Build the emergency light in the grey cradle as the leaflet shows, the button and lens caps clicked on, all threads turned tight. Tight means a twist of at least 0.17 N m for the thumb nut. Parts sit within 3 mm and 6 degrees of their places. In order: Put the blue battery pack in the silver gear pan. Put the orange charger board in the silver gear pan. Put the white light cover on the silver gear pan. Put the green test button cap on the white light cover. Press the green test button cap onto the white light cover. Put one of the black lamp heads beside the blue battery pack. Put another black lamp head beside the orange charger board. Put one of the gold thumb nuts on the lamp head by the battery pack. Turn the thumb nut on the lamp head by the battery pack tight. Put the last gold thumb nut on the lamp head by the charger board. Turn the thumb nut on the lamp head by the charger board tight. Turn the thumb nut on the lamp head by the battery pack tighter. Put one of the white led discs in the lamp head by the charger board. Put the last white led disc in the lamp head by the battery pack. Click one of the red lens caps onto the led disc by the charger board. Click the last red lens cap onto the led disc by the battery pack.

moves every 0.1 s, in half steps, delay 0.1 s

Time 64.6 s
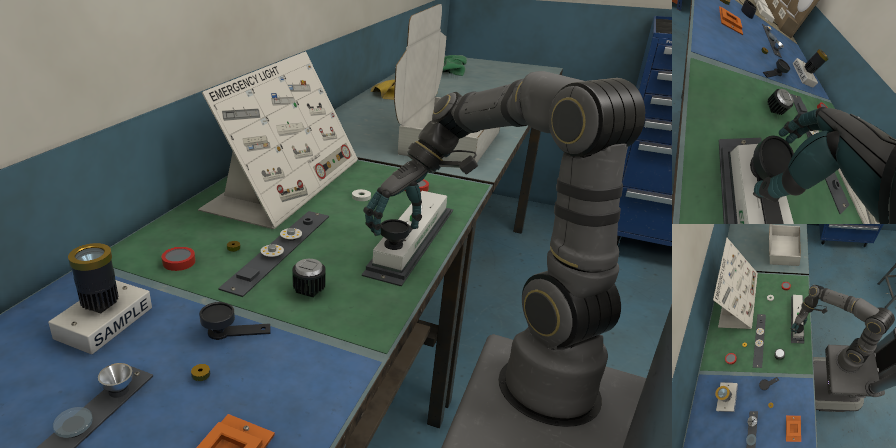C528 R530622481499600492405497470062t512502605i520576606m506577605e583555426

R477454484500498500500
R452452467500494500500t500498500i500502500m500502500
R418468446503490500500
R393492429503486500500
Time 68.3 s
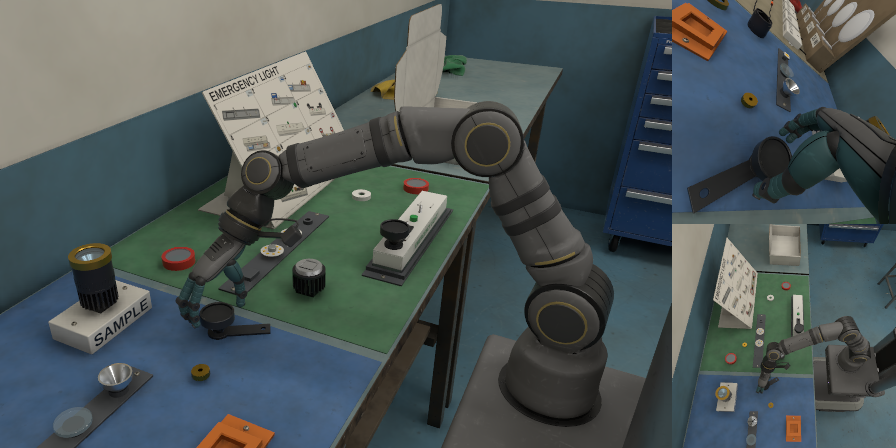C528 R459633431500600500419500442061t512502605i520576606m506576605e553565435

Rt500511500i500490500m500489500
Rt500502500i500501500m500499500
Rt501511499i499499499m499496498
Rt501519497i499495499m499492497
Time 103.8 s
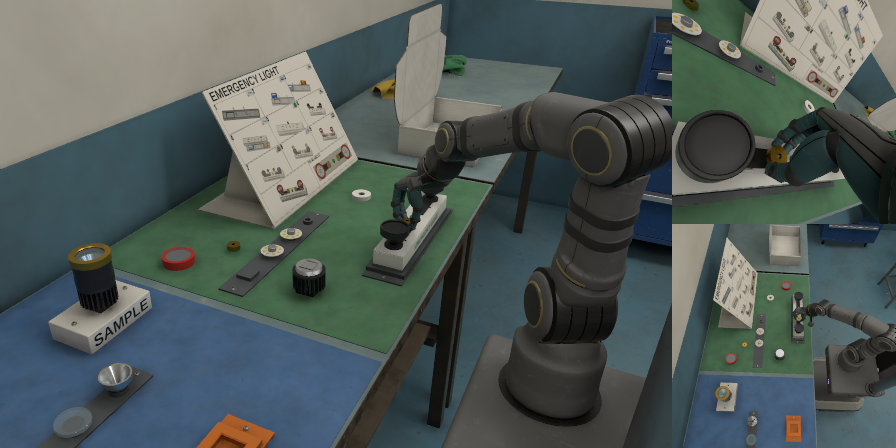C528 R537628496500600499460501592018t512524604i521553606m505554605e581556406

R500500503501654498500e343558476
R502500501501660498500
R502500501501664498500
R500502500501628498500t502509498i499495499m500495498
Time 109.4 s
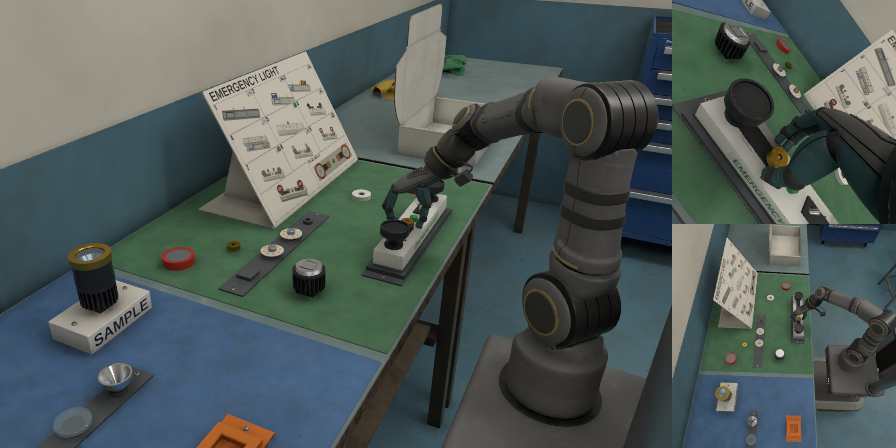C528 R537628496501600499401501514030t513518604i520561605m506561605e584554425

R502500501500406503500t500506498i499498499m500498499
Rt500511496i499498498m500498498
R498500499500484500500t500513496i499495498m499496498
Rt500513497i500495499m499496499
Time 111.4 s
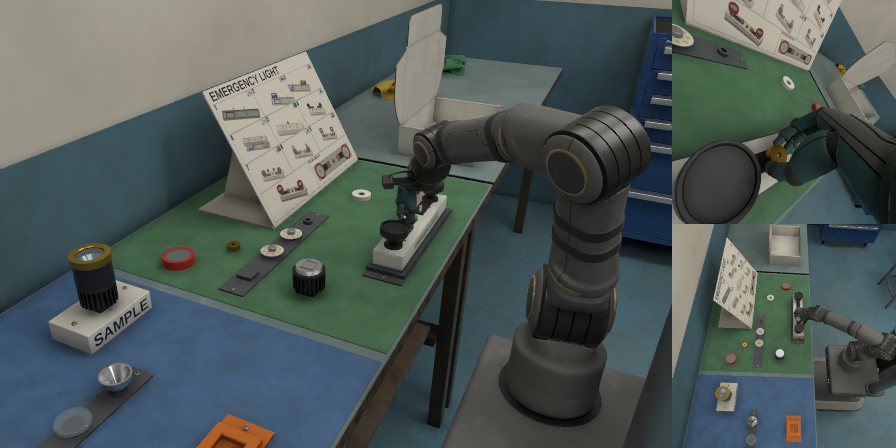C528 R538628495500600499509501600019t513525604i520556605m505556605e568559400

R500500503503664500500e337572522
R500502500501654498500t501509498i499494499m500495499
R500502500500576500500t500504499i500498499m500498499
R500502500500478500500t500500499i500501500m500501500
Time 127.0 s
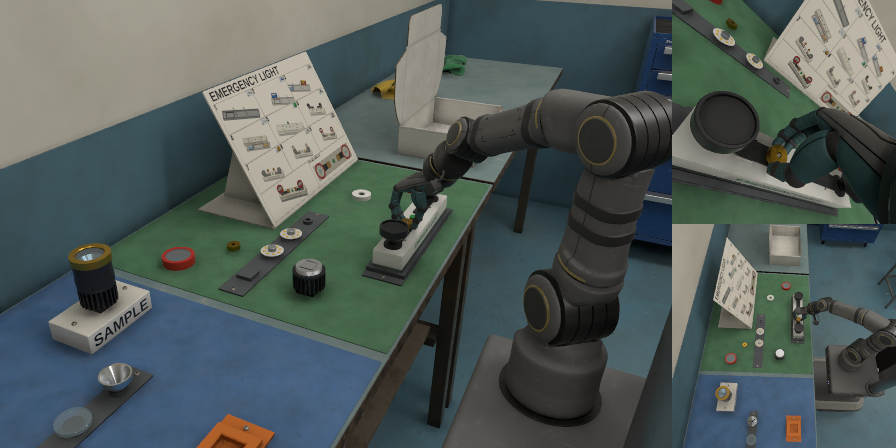C528 R538628496500600500432500573018t510525604i521554605m505555605e585555411

R500498503t499499500i500501500m500501500
Rt500499500i500502500m500502500
Rt500498500i500502500m500503500
Rt501495500i499505500m500504500
Rt502495500i499505500
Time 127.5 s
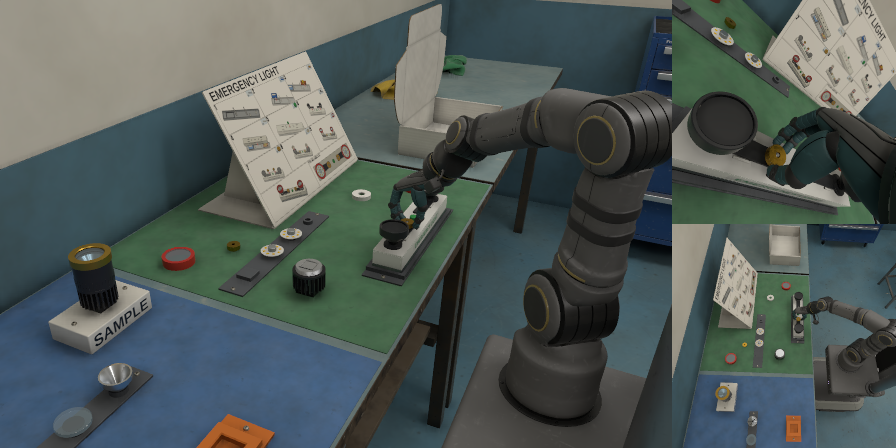C528 R538628496500600500432500573022t509522604i521557605m505557605e585555411

R499498502t503497500i499503500
R499488502
R494472501t502497500i500502500m500503500
R472458501500492500500
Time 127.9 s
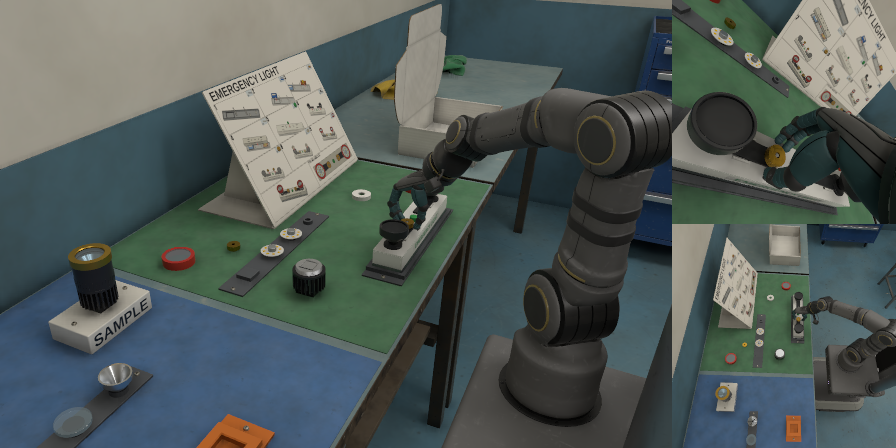C528 R538628496500600500432500573030t512518604i520561605m505560605e585555411

R440452499500482500500
R396468500500468500500i500501500
R362490501500458500500m500501500
R338510499500450500500
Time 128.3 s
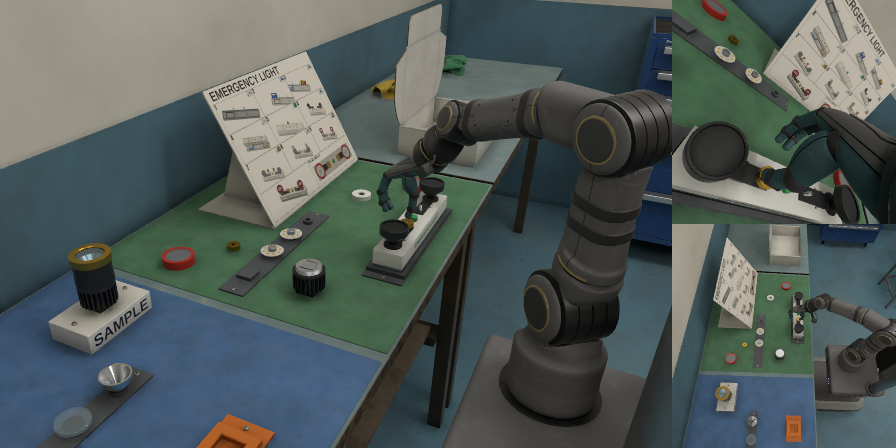C528 R531621496500600500427500568035t513515604i520563605m505563605e585555412

R328520499500446500500
R323524498502446501500
R323526498500446503500
R322526500500446503500
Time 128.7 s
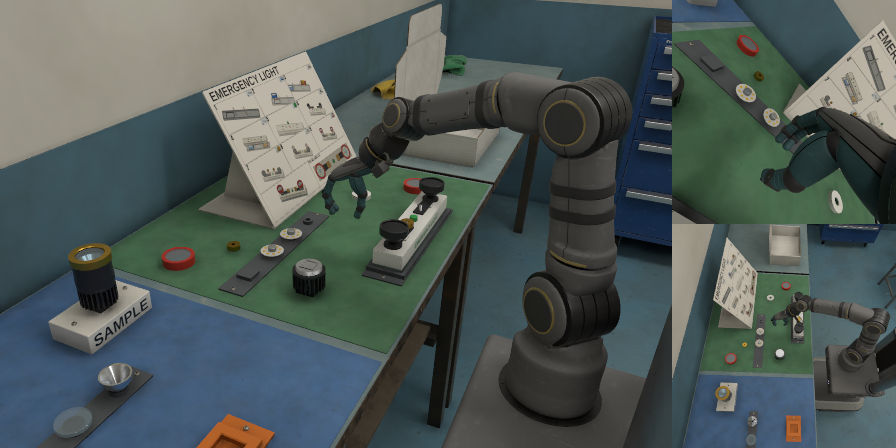C528 R505623496501600500411501545036t513515604i520563605m505564605e578555430

R323524498500446503500
R323524498500444503500
R329526500500446503500
R355532500499454502500
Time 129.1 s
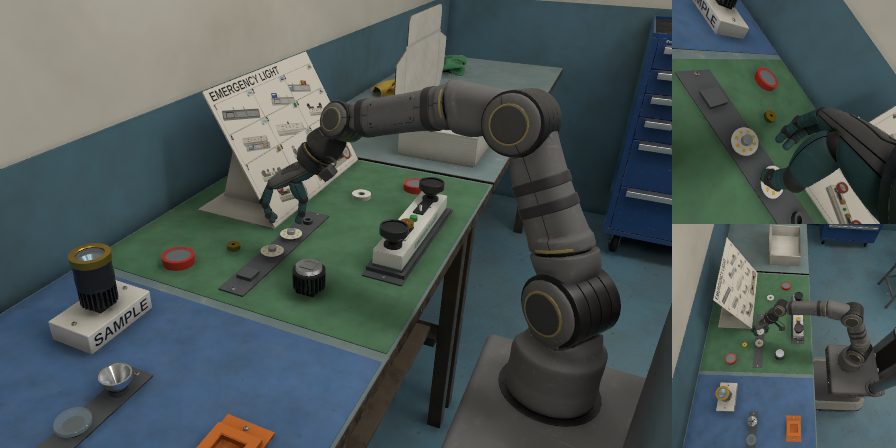C528 R477627495501600500401501517036t513515604i520563605m505564605e565565448

R388536501500466500500
R430530498502478501500
hold
hold
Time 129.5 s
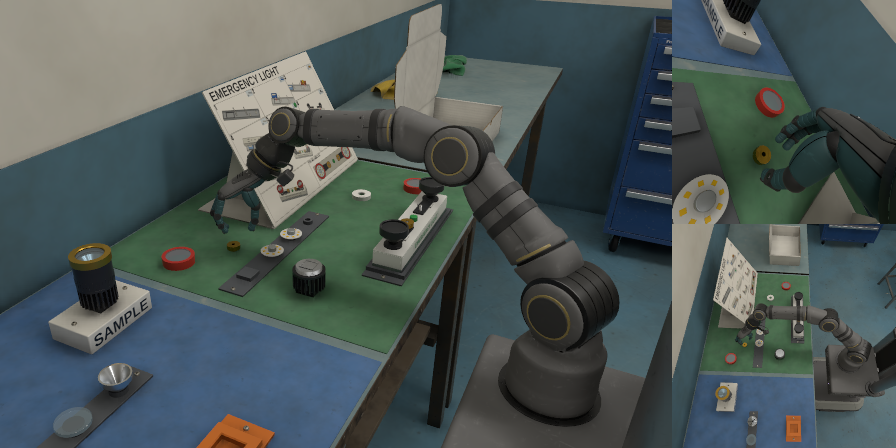C528 R457632495501600499400501495036t513515604i520563605m505564605e549581458

hold
hold
R501516498500502500500
R501532496
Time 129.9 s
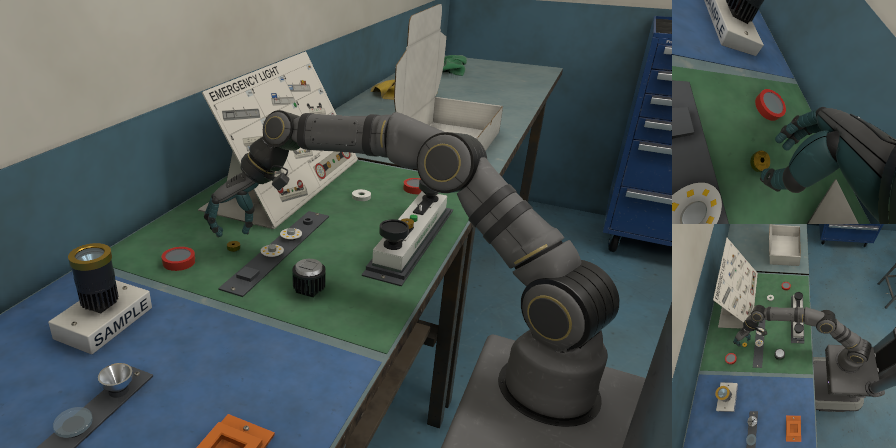C528 R455633495500600500400500493036t513515604i520563605m505564605e547583458

R501542496
R501540496t500502500i500498500m500498500
R500528497t500508500i500492500m500492500
R498518499t500511500i500489500m500488500
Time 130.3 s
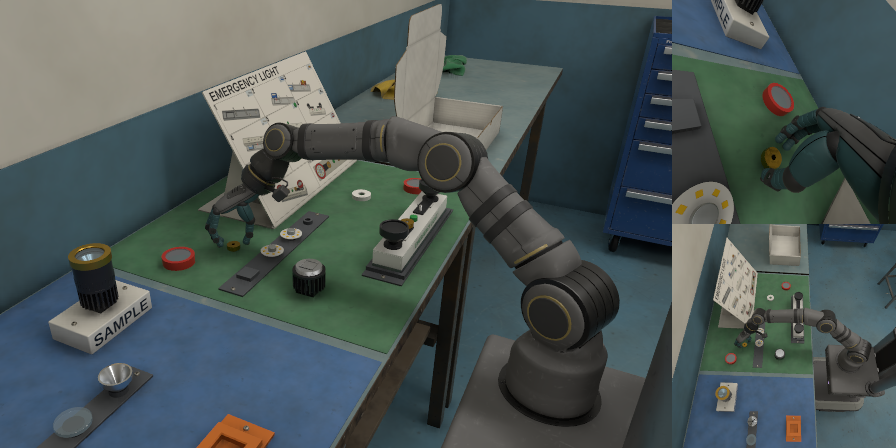C528 R455638494500600500400500494034t513516604i520562605m505563605e548583458

R500506500t500510500i500489500m500489500
Rt500501500i499500500m500500499
Rt500506498i499500499m500500498
Rt501511497i499498499m500498498
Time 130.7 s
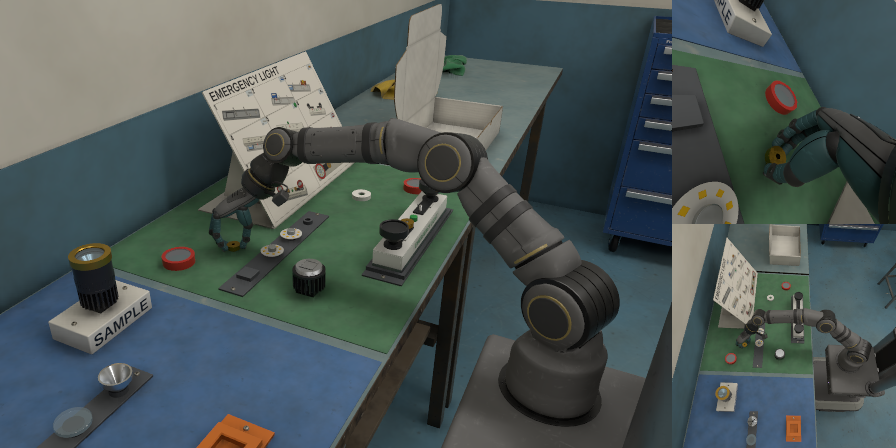C528 R455640494500600500400500494021t513522605i520555605m505555605e548583458

Rt501512497i499495499m500495499
Ri499493498m500494498
Ri499492498m500493498
Rt501511497
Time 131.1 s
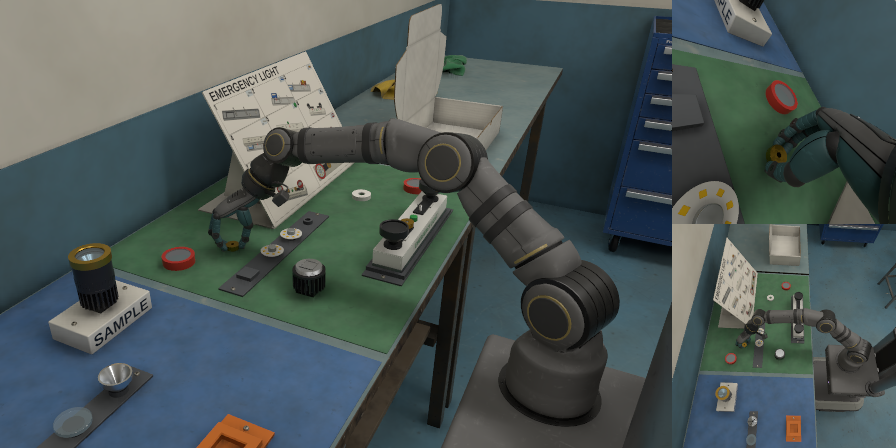C528 R455640494500600500400500494018t513524604i520555605m506555605e548583459

R513490503499496502500
R535472507499488502500
R573460517500474500500
R614458526500458500500
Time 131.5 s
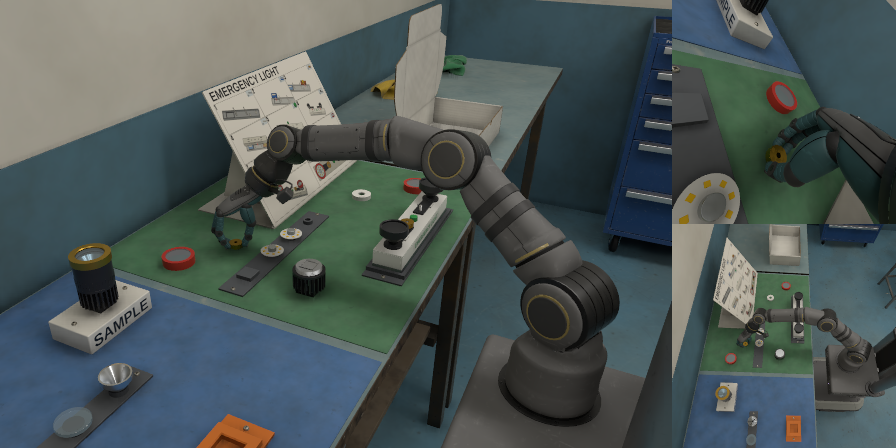C528 R458638495500600500400500491018t513524604i520555605m506555605e549582459

R645462533500448500500
R661466535500440500500
R668466536500438500500
R671468535500436500500
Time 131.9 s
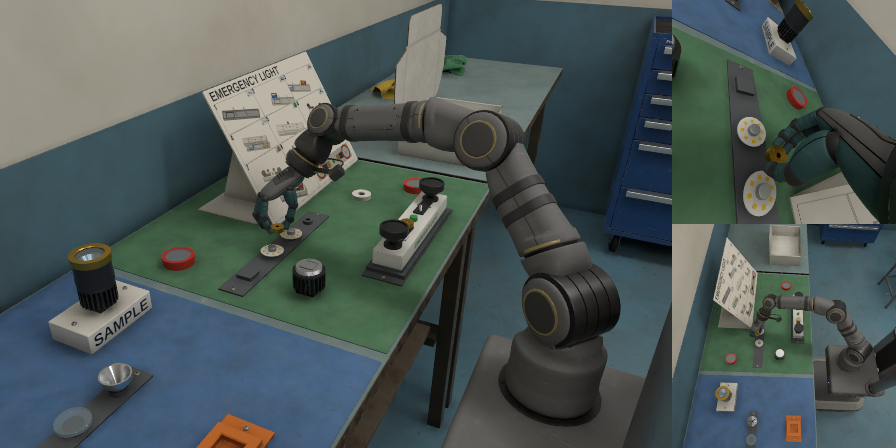C528 R479632500500600501407500464018t513524604i520555605m506555605e562576462

R671468535498436499500
R671468535498438499500
R670468537498438499500
R670468537500438497500
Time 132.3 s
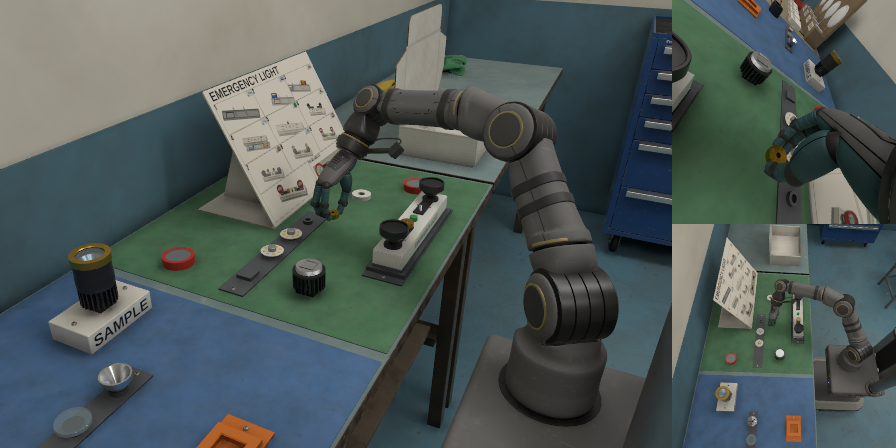C528 R509626506499600501427500432018t513524604i520555605m506555605e576574465

R670468537500436497500
R668468536500438497500
R652476533498444499500
R626490528498454499500
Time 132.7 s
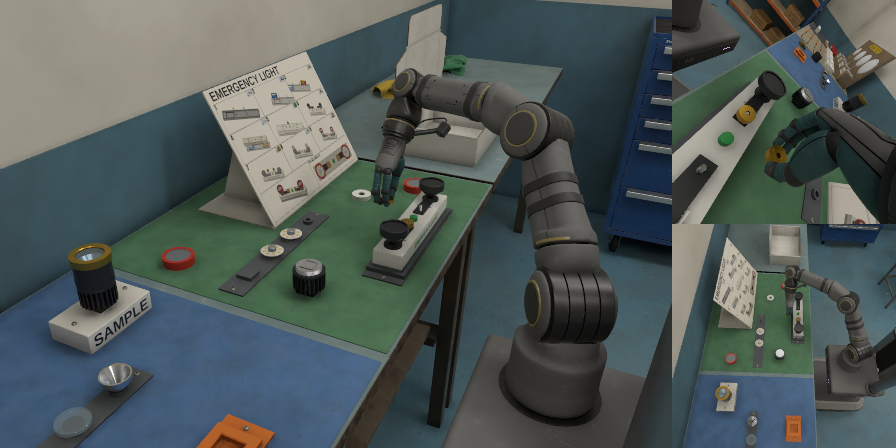C528 R532622511499600501450501414018t513524604i520555605m506555605e581575467

R588502518498468499500
hold
R522504505500492497500
hold
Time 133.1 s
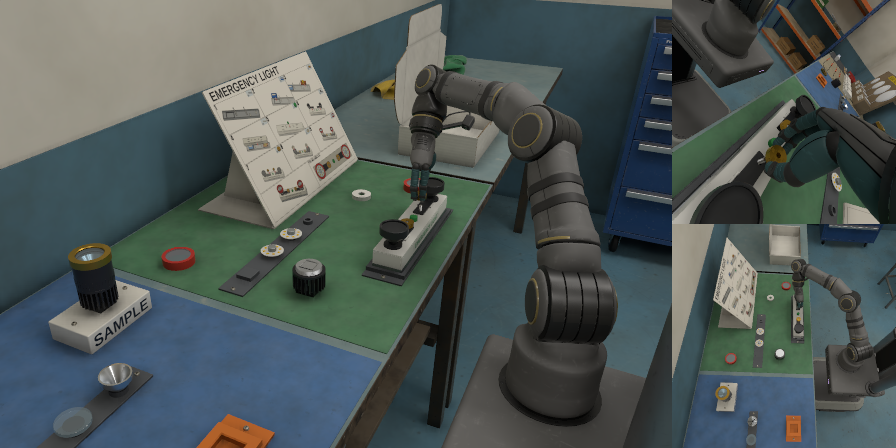C528 R546622514499600500465500406018t513524604i520555605m506555605e584577469

hold
hold
R498506499
R498512499501498498500
R498520499
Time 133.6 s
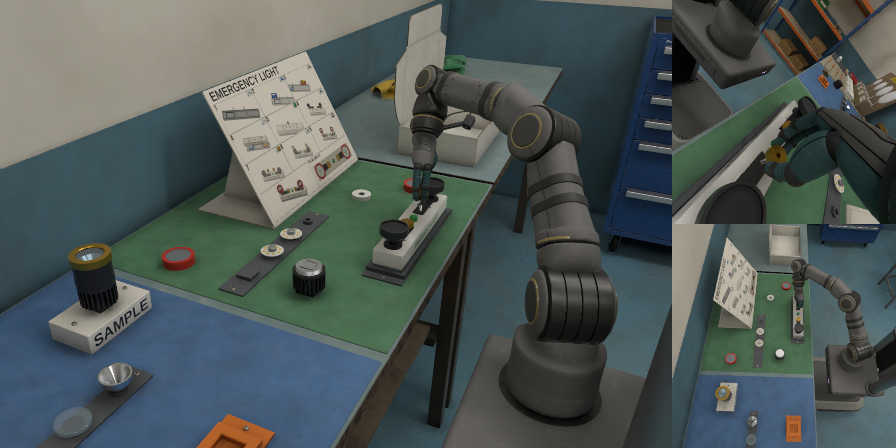C528 R547622514500600500466500406018t513524604i520555605m506555605e584577469

R500522500
R500518500
hold
hold
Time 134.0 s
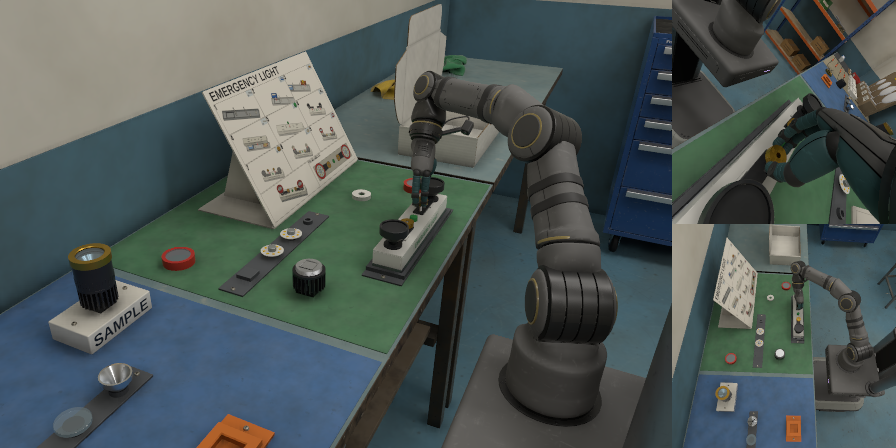C528 R547625514501600501467501406018t513524604i520555605m506555605e585577469

hold
hold
R500504500
R500508500500506500500e510502500
R500508500500542500500
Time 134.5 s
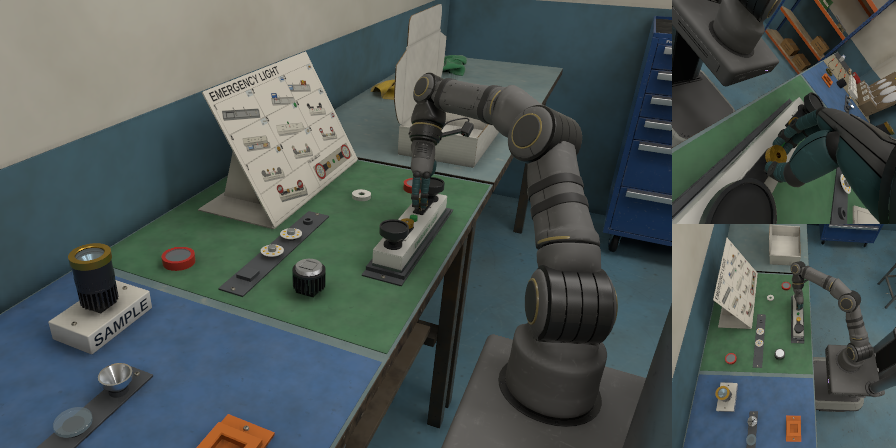C528 R547626514500600501467501406018t513524604i520555605m506555605e585577469

R500506500500582500500
R500500500500618500500
R500500500500634500500
R500500500500640500500
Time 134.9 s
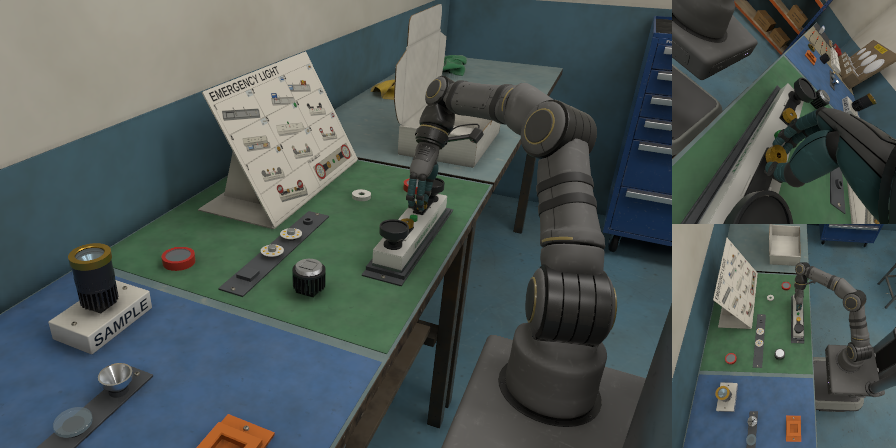C528 R546627514501600501438501421018t513524604i520555605m506555605e589573465

R502500501500640500500
R502500501502640501500
R502500501502638501500t501512497i499494499m499495499
R502500501502638501500
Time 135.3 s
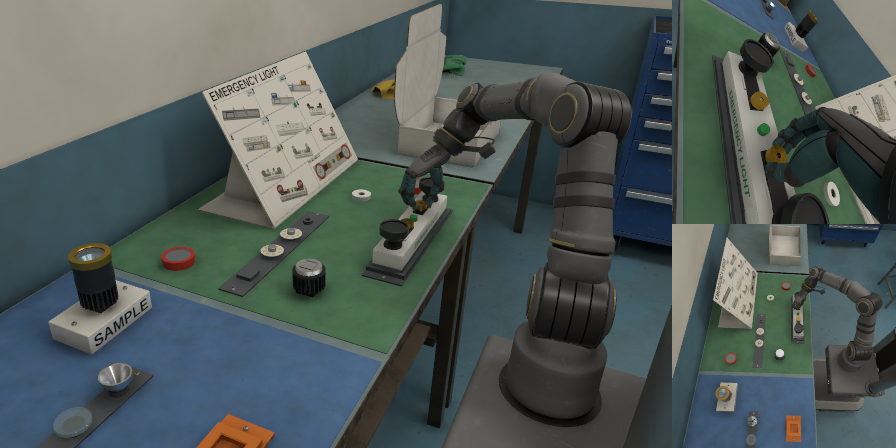C528 R546627514501600500400501495018t513524604i520554605m506555605e590559443

R502502501500638500500
R502502501500636500500
R502502501502634501500
R502500501502630501500e452496422
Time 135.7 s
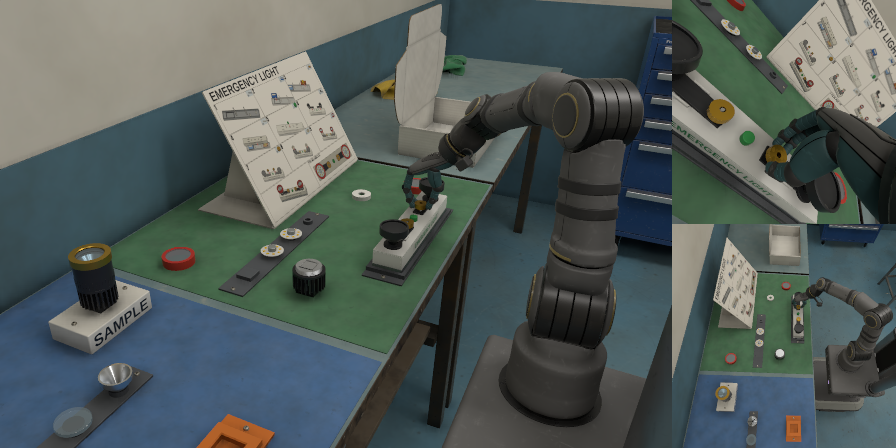C528 R547627514501600499418502557018t513525604i520555606m505555605e584555429

R500500500502624501500t501510497i499493498
R500502503502576501500t500505499i500497499m500497499
R499502504503504500500t500499500i499500500m500500499
R499502504501436498500i500501500m500501500
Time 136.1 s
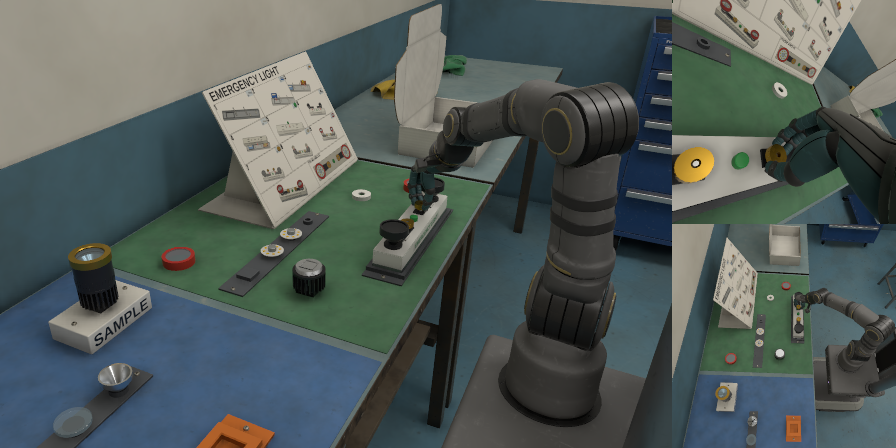C528 R547627514500600499471501596018t513525604i521555606m505555605e577555419

R500502503501394498500t500499500i500502500m500502500
R498502503500374500500t500498500i500502500m500503500
R498500503502366501500t499497500i500503500m500504500
R496498502502362501500t500494500i499506500m500506500
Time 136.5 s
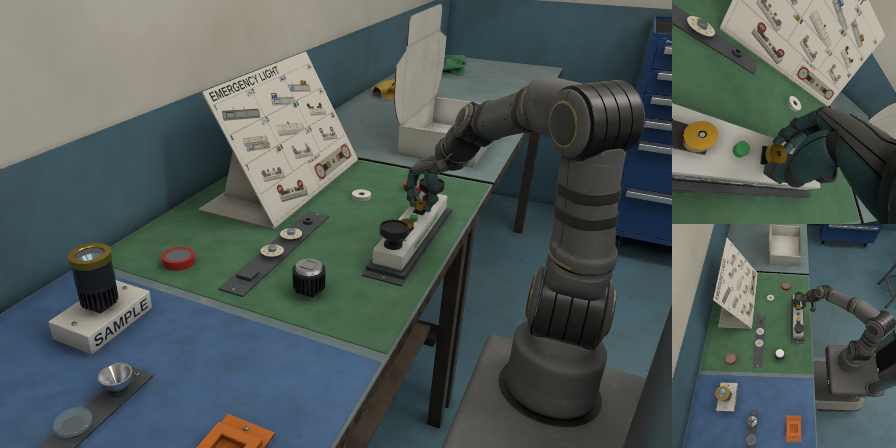C528 R547627514501600499435501576023t513523604i521558606m505557605e582555424

R499498502502362501500i500505499m500504500
R499500502500360503500i500502499
R500500503499362502500
R502502501500362500500t500499500e527564623
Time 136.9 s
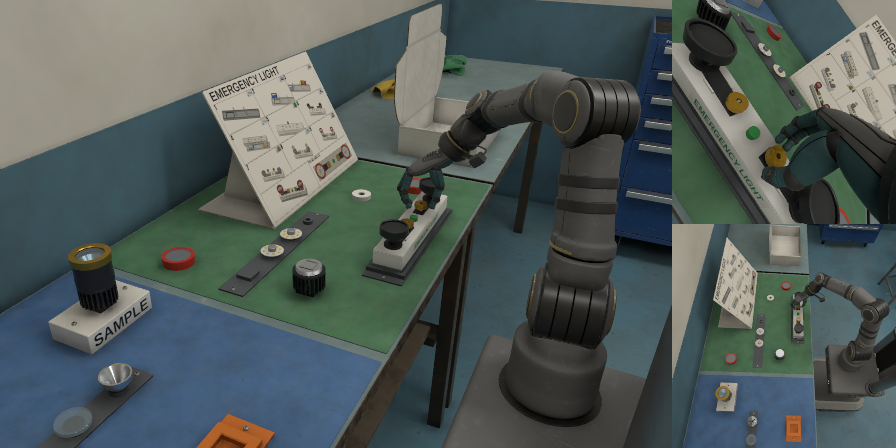C528 R546627514501600500401500511033t513517604i520563605m505562605e589558441

R500502500500362500500
R501500498500362500500t500504500i500497500m500496500
R500500500500362500500t500510500i500492500m500491500
R500500500498376499500t500511500i500489500m500488500
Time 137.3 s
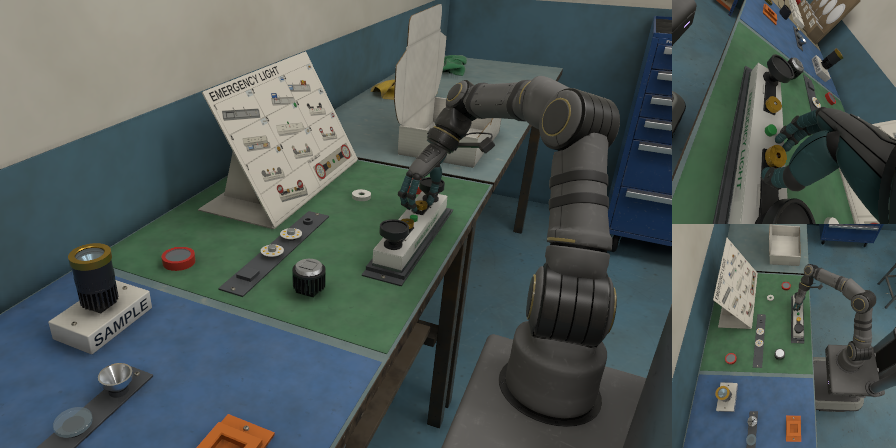C528 R546627514500600501421500439032t513517604i520562605m505562605e591569460

R500500500498414499500t500501500i499500500m500499500
Rt500504499i499500500m500500499
Rt500509497i499498499m500498498
Rt500512497i499495499m500495498
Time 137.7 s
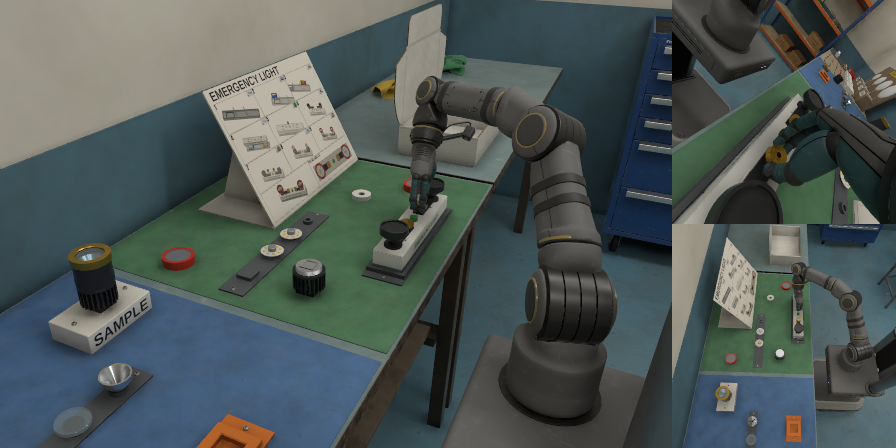C528 R546627514500600500465500407022t514522605i520557605m505556605e586577469

Rt500511497
Rt500508498i500496499
R498498499500534500500i500497499
R497498498500582500500t499508498
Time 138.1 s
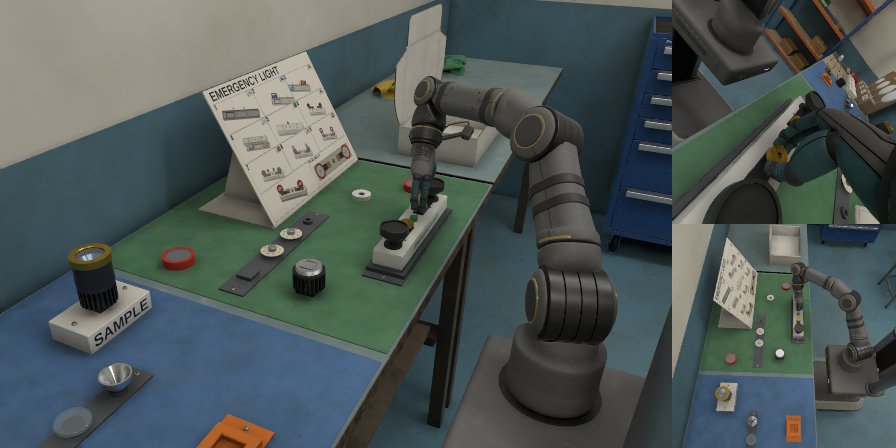C528 R547627514500600500466500406019t514524604i520555605m505555605e586578469

R497498498500626500500
R498498499500650500500
R498498499500660500500
R500500500500662500500
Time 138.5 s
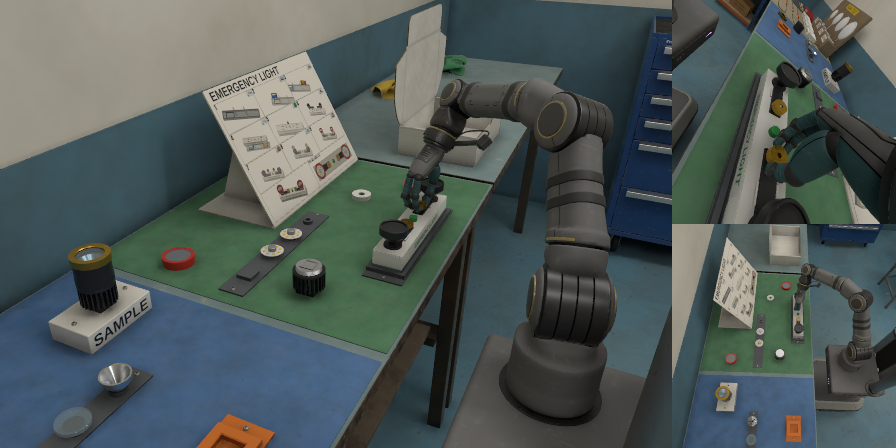C528 R546627514500600500417501445019t512524604i520555605m505555605e591569461

R500500500502662501500t502511497i499497500m500496499
R502500501502662501500t503512497m500495499
R502500501502658501500t503513496i499496499m500494498
R502500501500654500500
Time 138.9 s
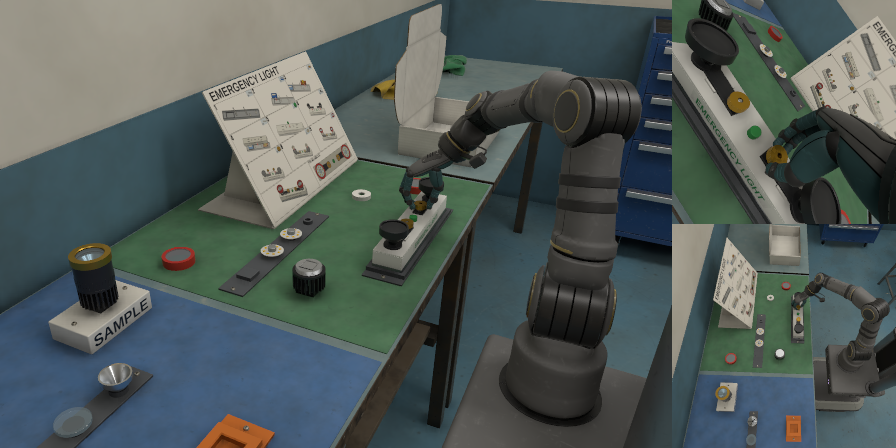C528 R546627514501600500405501530018t512524604i520555605m505555605e588557439

R502500501502646501500t503513496i500494498m500493497e450490399
R502498501502638501500m500493498e442498419
R500498503503622500500t501510498i499494499m500494498
R499498502503558500500t500504499i499498499m500498499
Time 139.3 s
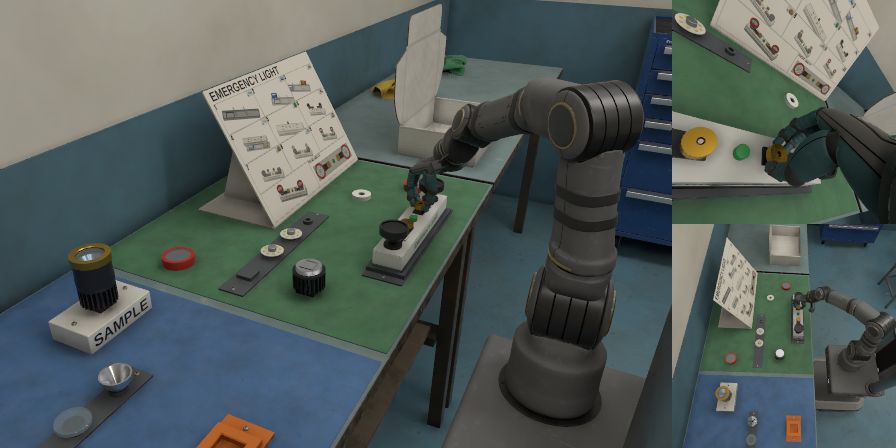C528 R547627514500600499455501589018t513525604i521555605m505555605e580554422

R498498503502486501500t499500500i499501500m500501500
R500500503500422500500t500499500i500502500m500502500
R500500503499384502500t500499500i500502500m500502500
R498502503500364500500t499498500i500502500m500502500
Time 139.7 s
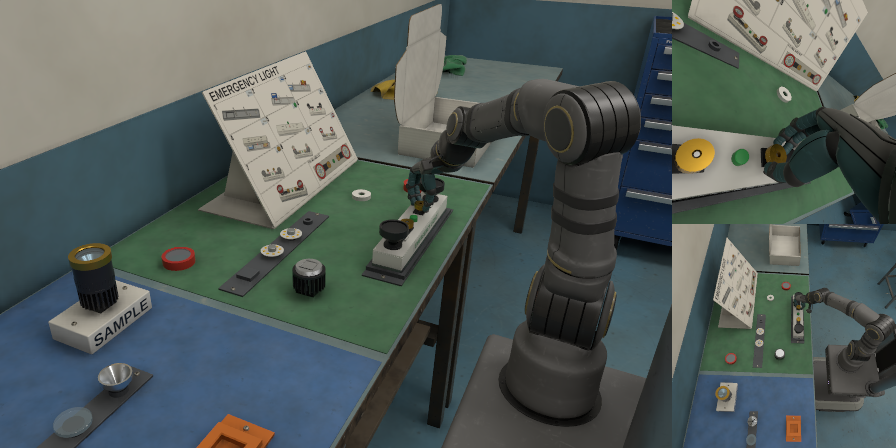C528 R547627514501600500452501587022t513523604i520557605m505557605e579554420

R496500502502350501500t499495500i500505500m500505500
R498500503502344501500
R499500502502340501500t500496500i500503500
R502500501500338503500t500497500e548562642
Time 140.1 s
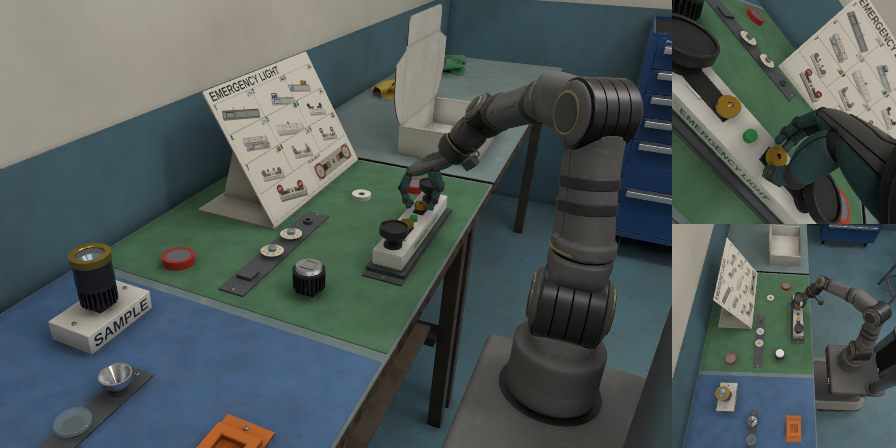C528 R546627514501600500403501526030t512519604i520562605m505561605e587556435

R500500500499338502500
R502500501499338502500t500504500i500498500m500497500
R502500501500340500500t500510500i500492500m500491500
R502502501498348499500t500511500i500489500m500489500
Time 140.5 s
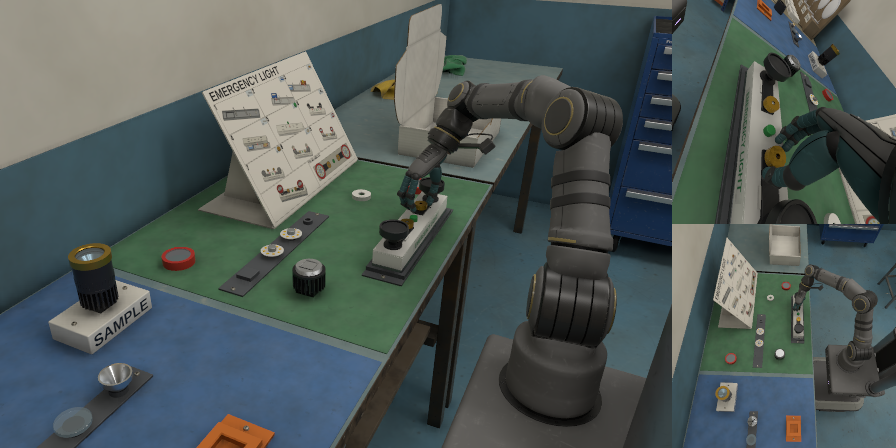C528 R546627514500600501419500441030t513519604i520561605m505561605e592566457

R500500500498390499500t500502500i500499500m500499500
R498500499498438499500t500505498i499500499m500500498
Rt500510496i499499498m500497497
Rt500512496i499496499m500495498
